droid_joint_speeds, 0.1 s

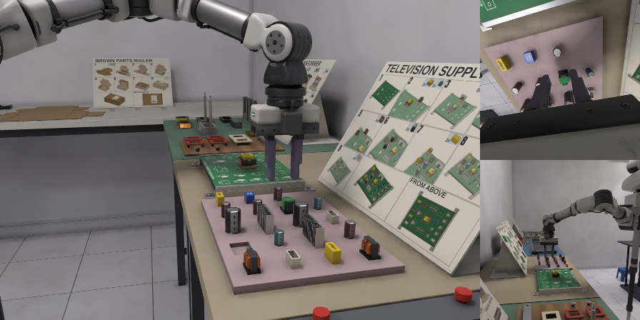R joints -56 110 106 102 73 71 -142, 743 68 75, 0 0 -100, 98 21 0, 34. Torso joints 614. Base. Camera 659 -623 279, 1 97 -25, 100 -1 0

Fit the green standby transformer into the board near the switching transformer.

[0.17, -0.08, 0.09, -0.05, 0.07, -0.06, -0.12, 0.69, 0.000, 0.000, 0.000, 0.00]
